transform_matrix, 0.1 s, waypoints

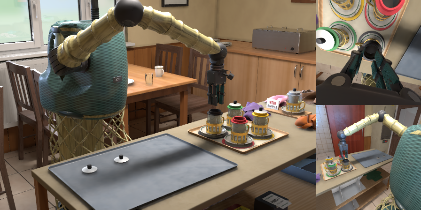R 678 188 166, 0 0 -100, -18 -98 0, 30. Base. Camera 1635 -1311 669, -63 72 -29, 75 66 -1
matrix: 0.984 -0.176 0.003 0.678 -0.176 -0.984 0.001 0.188 0.003 -0.002 -1.000 0.166; gripper: 0.030
base: 0.000 0.000 0.000

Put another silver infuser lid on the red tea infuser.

matrix: 0.985 -0.171 0.000 0.666 -0.171 -0.985 -0.008 0.126 0.001 0.008 -1.000 0.158
base: 0.000 0.000 0.001
